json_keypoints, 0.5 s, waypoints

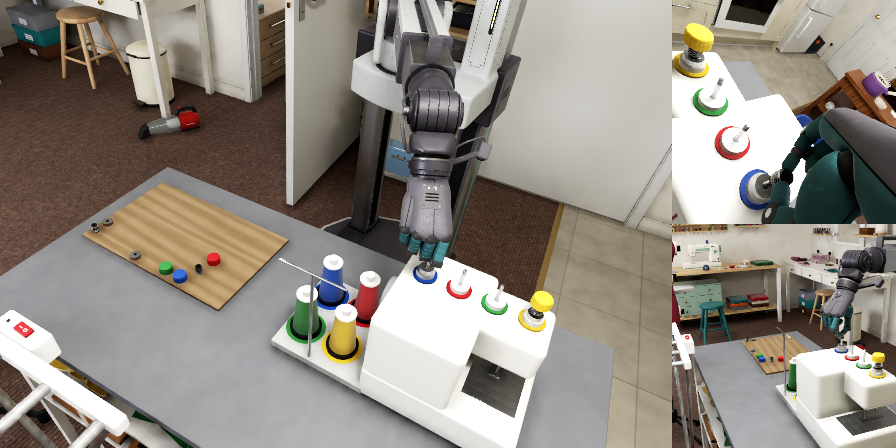R 643 364 264, -6 -2 -100, 85 53 -6, 0, tips 18 34 104, 19 60 105, 6 33 74, -8 29 67, -17 31 59. Base. Camera 1201 523 798, -65 -39 -65, -56 82 6
{"arm": {"points": [649.9, 366.7, 383.8, 634.3, 358.6, 264.7, 651.3, 369.2, 263.4], "thumb": [17.9, 34.0, 104.0], "index": [19.3, 59.8, 104.7], "middle": [6.4, 33.3, 73.6], "ring": [-7.5, 28.9, 66.6], "little": [-16.6, 30.7, 59.1]}, "base": [0.0, 0.0, 0.000]}

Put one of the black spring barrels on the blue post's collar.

{"arm": {"points": [649.9, 367.4, 370.1, 634.3, 359.3, 251.0, 651.3, 369.8, 249.7], "thumb": [17.1, 34.9, 102.9], "index": [20.1, 54.0, 101.7], "middle": [6.4, 33.2, 74.2], "ring": [-7.8, 29.0, 65.0], "little": [-15.9, 30.8, 59.9]}}
